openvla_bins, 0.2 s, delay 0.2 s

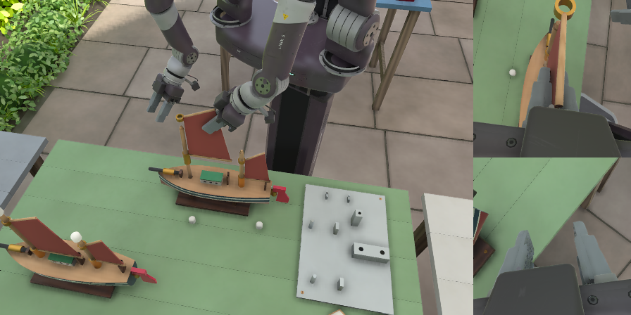R -263 -143 1198, -48 78 39, -61 -62 49, 47. L -69 -81 942, -64 37 67, 19 -78 60, 7. Base. Camera 1028, 0 -61 -79

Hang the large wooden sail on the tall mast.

128 128 128 128 128 128 127 128 129 129 128 128 128 0 128 128 128
